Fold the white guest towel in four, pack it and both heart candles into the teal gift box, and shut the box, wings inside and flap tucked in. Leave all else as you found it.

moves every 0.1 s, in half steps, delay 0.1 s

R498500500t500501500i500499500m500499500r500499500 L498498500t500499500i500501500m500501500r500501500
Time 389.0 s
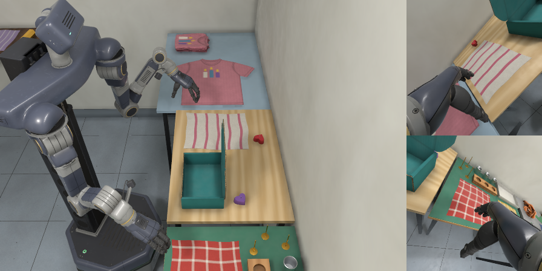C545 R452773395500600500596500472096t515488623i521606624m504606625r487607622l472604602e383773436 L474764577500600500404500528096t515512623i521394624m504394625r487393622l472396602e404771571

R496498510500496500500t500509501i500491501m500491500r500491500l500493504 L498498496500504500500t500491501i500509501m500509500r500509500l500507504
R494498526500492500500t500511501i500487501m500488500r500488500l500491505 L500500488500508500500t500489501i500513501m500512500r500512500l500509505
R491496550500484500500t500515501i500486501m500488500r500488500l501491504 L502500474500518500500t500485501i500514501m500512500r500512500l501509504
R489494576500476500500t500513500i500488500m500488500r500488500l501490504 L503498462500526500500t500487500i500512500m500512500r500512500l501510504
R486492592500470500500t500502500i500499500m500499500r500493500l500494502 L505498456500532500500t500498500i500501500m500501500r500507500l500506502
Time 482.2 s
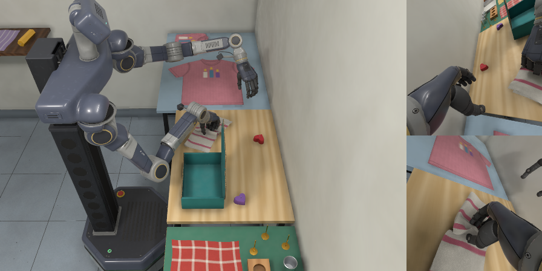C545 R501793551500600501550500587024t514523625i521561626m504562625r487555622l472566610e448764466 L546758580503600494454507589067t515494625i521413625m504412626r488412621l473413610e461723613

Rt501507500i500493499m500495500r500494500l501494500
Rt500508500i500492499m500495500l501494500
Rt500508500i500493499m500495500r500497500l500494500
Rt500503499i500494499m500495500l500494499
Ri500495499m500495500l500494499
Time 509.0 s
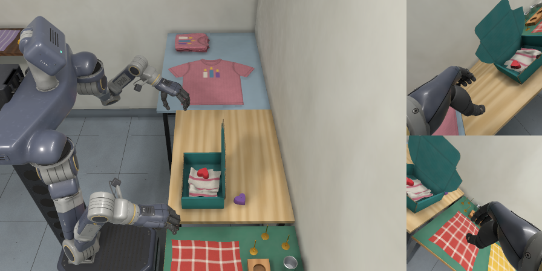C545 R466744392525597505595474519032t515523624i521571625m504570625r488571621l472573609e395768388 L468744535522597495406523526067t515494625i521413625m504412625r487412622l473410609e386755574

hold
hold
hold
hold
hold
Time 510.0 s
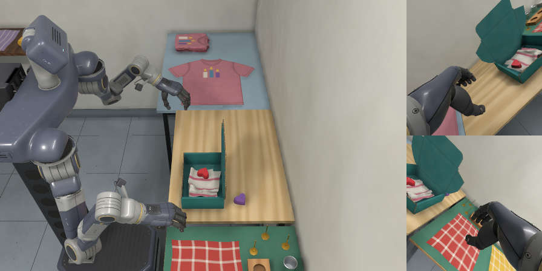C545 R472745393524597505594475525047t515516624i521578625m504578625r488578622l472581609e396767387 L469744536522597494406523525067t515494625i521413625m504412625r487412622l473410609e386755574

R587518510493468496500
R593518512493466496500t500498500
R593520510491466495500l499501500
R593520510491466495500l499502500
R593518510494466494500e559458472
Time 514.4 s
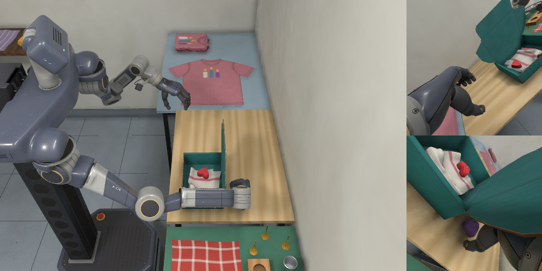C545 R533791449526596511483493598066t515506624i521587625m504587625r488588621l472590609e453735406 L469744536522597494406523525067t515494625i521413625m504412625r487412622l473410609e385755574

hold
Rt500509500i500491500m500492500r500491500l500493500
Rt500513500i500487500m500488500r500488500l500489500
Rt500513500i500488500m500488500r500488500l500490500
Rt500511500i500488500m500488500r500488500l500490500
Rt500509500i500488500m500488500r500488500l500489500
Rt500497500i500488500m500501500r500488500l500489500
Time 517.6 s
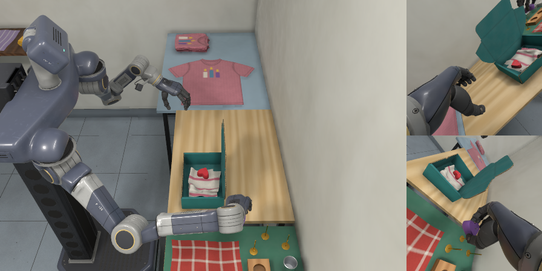C545 R521758406528596506503493600032t515522624i521564624m504573626r488563622l472565610e436738375 L469744536522597494406523525067t515494625i521413625m504412625r487412622l473410609e386755574

R402492518499510502500
R416504537499512502500
R436516560499512502500
R457526581501510502500
R469530595502510501500e479536533
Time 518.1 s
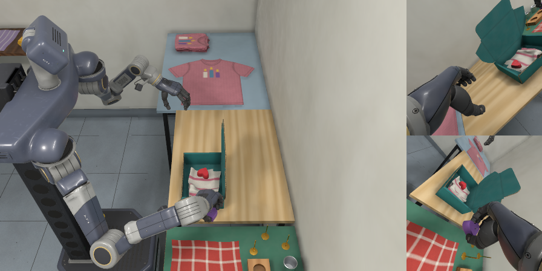C545 R499759416529596502514494599032t515522624i521564624m504573626r488563622l472565610e422754379 L469744536522597494406523526067t515494625i521413625m504412625r487412622l473410609e386755574

R477530602500510500500
R485526604500510500500
R493522605502510501500t500514497i500496499m501489496
R500518604502510501500
R502516603501510498500
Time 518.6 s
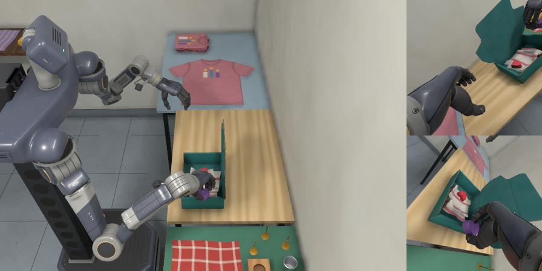C545 R495766444528596500524493597032t516522624i521564624m504573626r488563622l472565610e422760389 L469744536522597494406523525067t515494625i521413625m504412625r487412622l473410609e386755574

R504524591501510498500
R503538572500508500500
R501554544
R499566518501502498500
R499564504e467518507
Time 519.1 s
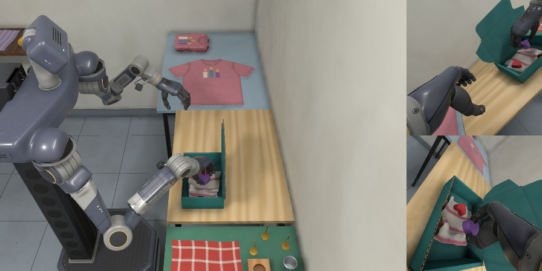C545 R496775463527596497530494595032t516522624i521564624m504573626r488563622l472565610e423762396 L469744536522597494406523525067t515494625i521413625m504412625r487412622l473410609e386755574

R499552498e474512503
R499538498e482510503
R498524499
R498512499
R499504498t500516497i499495499m500491498l501499500
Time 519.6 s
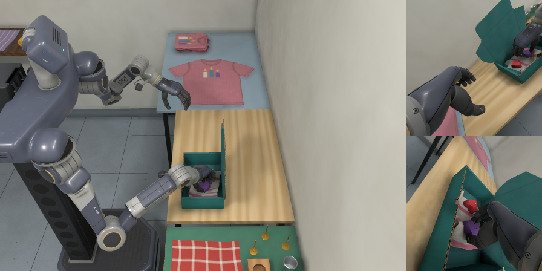C545 R496788464528596498531493595032t516522624i521564624m504573626r488563622l472565610e417766397 L469744536522597494406523525067t515494625i521413625m504412625r487412622l473410609e386755574

hold
hold
hold
hold
Ri500494499r500499500
Rt500510498i500499500m500495499r499504501l499504500
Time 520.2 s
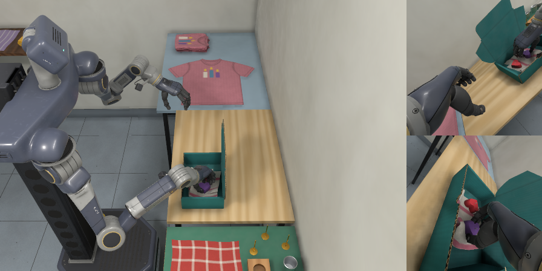C545 R496789464528596498531493595031t516522624i521564625m504574626r488563622l473564609e417766397 L469744536522597494406523525067t515494625i521413625m504412625r487412622l473410609e386755574

Rt499498500i500510501m500503499r499513501l499512500
Rt499490500i500515500m500508499r500519500l500516501
Rt499488500i500517500m500508499l500516500
Rt499489500i500510500r501509499
Rt500496500m500502500
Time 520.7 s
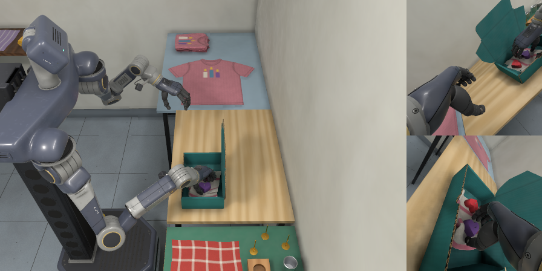C545 R496789464528596498531493595055t515512624i521581625m504582625r488582622l472583610e417766397 L469744536522597494406523525067t515494625i521413625m504412625r487412622l473410609e386755574

Rr500501500
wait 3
R498498499
R498494499
R498478499
R498460499
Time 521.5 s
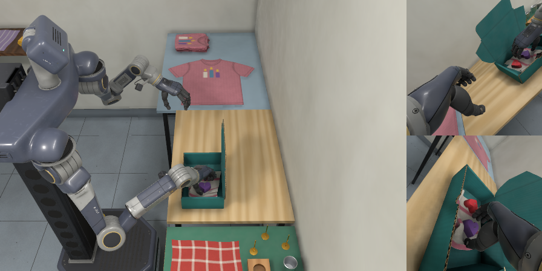C545 R496787464528596498531493595056t515511624i521582625m504582625r488583622l472584610e418765397 L469744536522597494406523525067t515494625i521413625m504412625r487412622l473410609e386755574

R498438499
R497422497
R494422492503506503500
R489432488506512506500
R485444481511518512500
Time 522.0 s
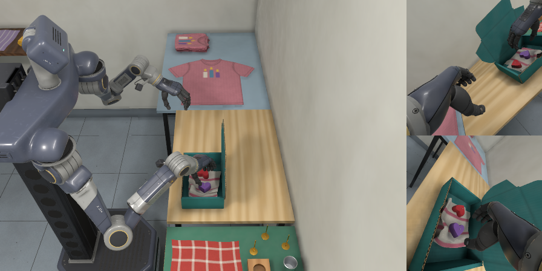C545 R495768462526596499535492593056t515511624i521582625m504582625r488583622l472584610e425760395 L469744536522597494406523525067t515494625i521413625m504412625r487412622l473410609e386755574

R479454473514524515500
R478460468516528517500
R476462468516528517500
R477464466514530515500
R480464463511532512500
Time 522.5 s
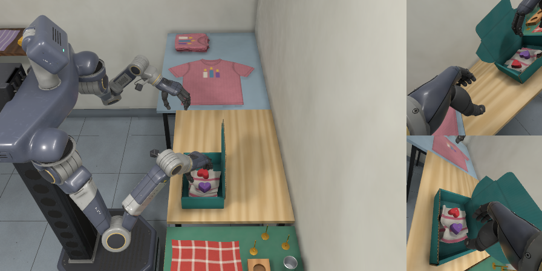C545 R490758455514599507557486581056t515511624i521582625m504582625r488583622l472584610e424761394 L469744536522597494406523525067t515494625i521413625m504412625r487412622l473410609e386755574

R484464457506532508500e496496486
R486462450503534503500e499494483
R486464450501536502500e500496487
R489464448500536500500e503492489
R488464450500534500500
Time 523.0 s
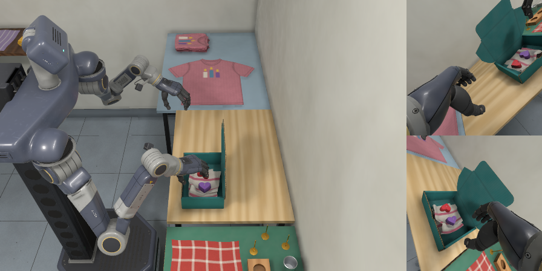C545 R485747442512599508583486555056t515511624i521582625m504582625r488583622l472584610e422760391 L469744536522597494406523526067t515494625i521413625m504412625r487412622l473410609e386755574

R489468455500532500500
R492476466500524500500
R494484477499516502500
R495492488498508501500
hold
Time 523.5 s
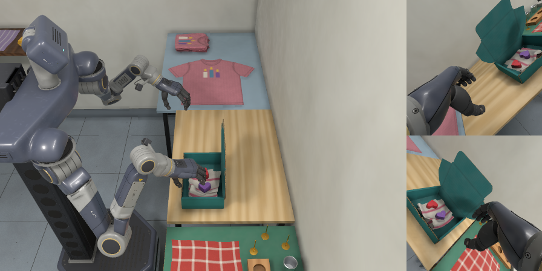C545 R484741433513599505592486537056t515511624i521582625m504582625r488583622l472584610e424758389 L469744536522597494406523525067t515494625i521413625m504412625r487412622l473410609e386755574

R498498499
hold
Rt500505500i500496500m500496500r500496500l500497500 L499498498t500497500i500505500m500504500r500504500l500504500
R505496497504502501500i500495500m500495500r500495500l500491500 L509492492498498501500t500489500i500513500m500512500r500512500l500511500
R512490495508506502500t500505500i500495500m500495500r500495500l500497499 L521486486493496504500t500489500m500512500r500512500l500511500
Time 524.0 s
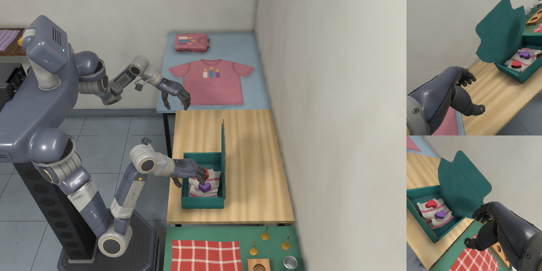C545 R484741433513599506592486536050t515514624i521579625m504579625r488580622l472581610e425758388 L469744535521597493406522525059t515491625i521418625m504417625r487416622l473415609e387754575

R523480494513512506500t500504500i500495500m500495500r500495500l500497499 L539478474487494509500t500489500i500505500m500510500r500506500l500505500
R531474493518516510500t500504500i500495500m500495500r500496500l500498500 L555468462483490514500t500497500i500504500r500504500l500504500
R538470491522518511500t500499500i500499500m500499500 L566462455479488514500t500497500r500503500
R541470489522518511500t500504500i500497500m500499500 L568462454477488514500t500500499i500501500e600448508
R541472488522518511500t500502500i500499500m500499500 L570466456479490513500t500494499i500503500m500502500e591450496
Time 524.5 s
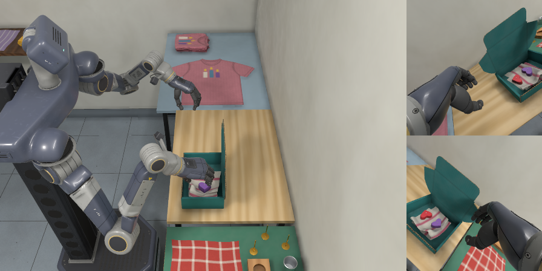C545 R494734432505598521597490521042t515518624i521574625m504575625r488575622l472576610e433752388 L485736525510597478402514513040t515481625i521427625m504426625r487426622l473424609e412742581

R545478489520518510500t500505500i500497500 L571472459481490513500t500498500i500501500m500501500e582460485
R553488491518516510500t500501500i501500500 L576482463482490511500t500494500i500504500m500501500e572472478
R559496493517514507500 L581494466483490509500t500501500i500499500m500499500e563478473
R559500493515514507500i500501500 L580500470485492508500e555482471
R554502494513512506500 L575502475488492507500e547484470
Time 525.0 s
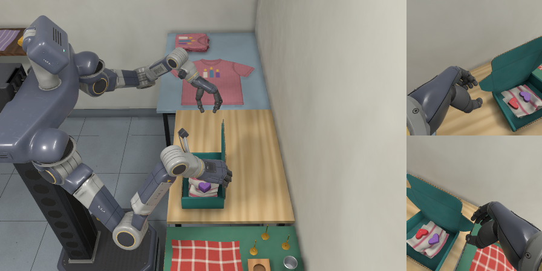C545 R507731430501593536600497506037t515521625i521573625m504573625r488574622l472576610e438748389 L504731515502593464400504504035t515478624i521428625m504427625r487426622l473424609e429734576

R541502496511508503500 L555502483490494505500
R526500497508506502500 L535502490493496502500
R511500499 L514500496
L502498499
hold
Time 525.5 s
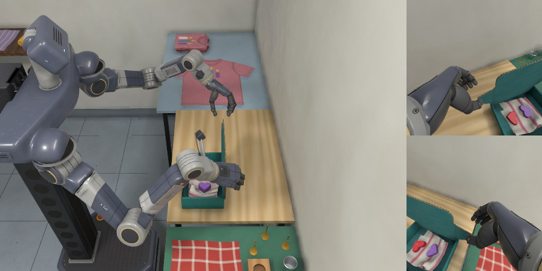C545 R516732430500591542600500500037t515521624i521573625m504573625r488574622l472576610e441745391 L516732511500591458400500500038t515479624i521427625m504427625r487426622l473424609e437731571

L498500499500500500500
R498502499t500504500i500495500m500496500r500495500l501497500 L498502499t500497500i500504500m500504500r500504500l500504500
R498514506t500505500m500495500l501496500 L500516492t500496500i500505500m500505500r500505500l500505500
R500530515t500505500i500495500m500495500r500494500l500496500 L501530484i500505500r500505500l500505500
R500542519t500505500i500494500m500495500r500494500l500496500 L500542479t500497500i500505500m500505500r500505500l500505500
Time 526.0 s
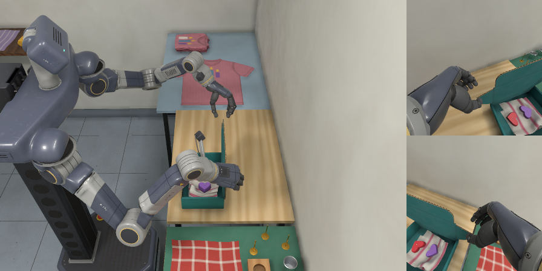C545 R516735431500591542600500500028t515525624i521568625m504569625r488570622l473572610e440747392 L516736509500591458400500500030t515476624i521431625m504431625r487431622l473428609e437733570

R500546521t500504500i500495500m500495500r500494500l500496500 L499546477t500497500i500505500m500505500r500505500l500505500
R498542520t500504500i500494500m500495500r500494500l500495500 L498544479t500497500i500505500m500505500r500505500l500505500
R497534518t500505500i500494500m500495500r500494500l500495500 L497534482t500497500i500505500m500505500r500505500l500505500e494514494
R497520510i500494500m500495500r500494500l500494500 L497520491t500497500i500505500m500505500r500505500l500505500
R499508504t500505500i500494500m500495500r500494500l500494500 L497506497t500497500i500505500m500505500r500505500l500505500
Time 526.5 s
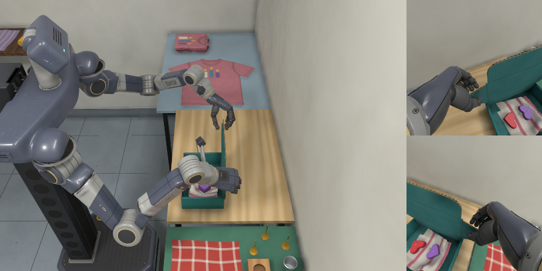C545 R516746436500591542600500500014t515531625i521559626m504561625r488560622l472565610e436753395 L516746505500591458400500500019t515472624i521439625m504438625r487438622l472436609e435739568

Rt500505500i500494500m500495500r500494500l500494500 L498500499t500496500i500505500m500505500r500505500l500505500
Rt500505500i500494500m500495500r500494500l500494500 Lt500496500i500505500m500505500r500505500l500505500
Rt499505500i500494500m500495500r500494500l500494500 Lt500496500i500506500m500505500r500505500l500505500
Rt499505500m500495500l500494500 Lt500496500i500506500m500505500r500506500l500505500
Rt500502499m500499500r500495499l500493500 Lt499496500i500505500m500505500l500505500
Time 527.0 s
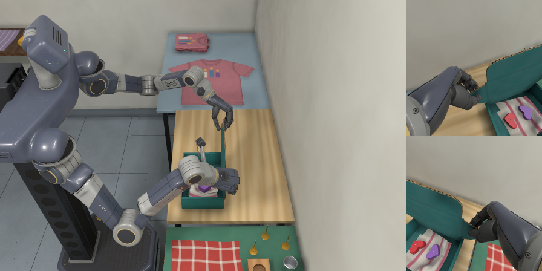C545 R516746436500591542600500500002t515537625i521553626m504554625r488552622l472557610e436753395 L516746505500591458400500500007t516467624i521446626m504445625r487445622l472443609e435739568

Rt501509497i500494498m500499499r500498499l500494499 Lt499496500
Rt502517493i499491496m500498498r500497498 Lt500496500i500501499
Rt502521491i499489495m500496497r501497498 Lt500499500i500503499r500502500l500502500
Rt502520492m500497498 Lt501492498i499506498m500503499r500505500l500504500
Rt502520492i499488495m500496498l501499500 Lt502485495i499509497m501504498
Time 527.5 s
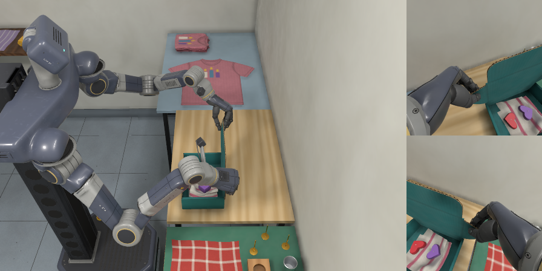C545 R516746436500591542600500500000t515539624i521552626m504552624r488551622l472550609e435753395 L516746505500591458400500500000t515465625i521450625m504449625r487450622l472448609e435739568

Rr500497499 Lt502479492i499511496m501505497
Li499510496r501504498
Rm501497499 Lt502479492i498512495m500505498
R496498499500504500500 L496498499500498500500
R494498500500508500500 L494498498500492500500
R491498501499516502500 L492498498499484502500
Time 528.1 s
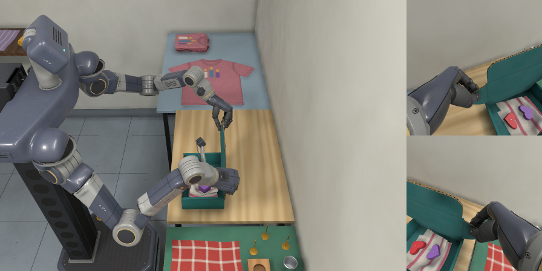C545 R516746436501591542600500498000t515539624i521552626m505552624r487551622l473549609e435753395 L516746505501591458400500499000t515464624i521451625m504451625r487452622l472451609e434739567

R487498502501524504500 L489498497499476504500
R484498504501530504500 L485500495499470504500
R484500505501534504500r501496498e498506508 L481500492498466506500
R483500507503536505500e501504509 L481500492500464506500i499510496r501505498
R483500509503536505500 L482500490501464504500
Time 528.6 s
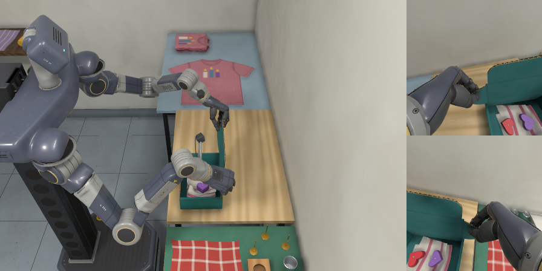C545 R513746436509591541596503472000t515539624i521551626m505552625r487552622l473549609e434755397 L513746504508591458404496473000t514464624i521452625m504451625r487451623l472451609e436740565

R482500511500536506500 L483500488499464504500
R481500513502536507500 L483500488496464505500e518494481
R483500514503536505500 L483502487496464505500e521492479
R483502514505534504500 L483502487494464505500
R483502516507534504500 L482502484492466506500
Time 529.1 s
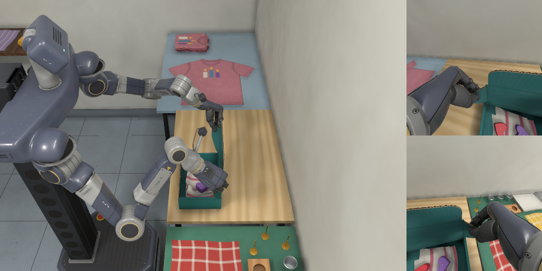C545 R510746437519591538581508441000t515539624i521552626m505553625r487552622l473549609e436755402 L510746503519591462419492441000t515464624i523452625m504451625r487452622l472451609e440740560

R485504516509534505500t504519493i499487495m500496498 L484504483490466505500
R487504517511534505500 L485504481491466503500
R486504519511534503500 L485504481489466503500
R486506519511534503500 L485506481488468505500
R486504519511532503500e501506544 L485506481488468505500e515502471
